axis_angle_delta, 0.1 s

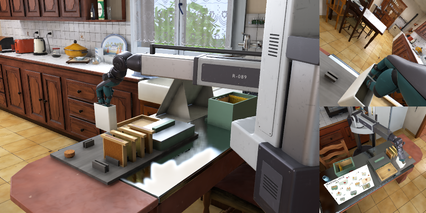R 565 593 169, 0 -1 -100, 80 61 0, 0, tips 17 41 121, 26 56 121, 6 54 123, -8 29 64, -17 31 56. Base. Camera -732 641 550, 93 -21 -29, -22 -98 0

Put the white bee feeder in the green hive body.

position: 0.0 0.0 2.0; thumb: 0.1 3.4 -2.2; index: -0.5 -1.4 -0.6; middle: -0.2 -2.0 -1.3; ring: 0.0 0.0 -0.1; little: 0.1 0.0 0.1
base: 0.0 0.0 0.0
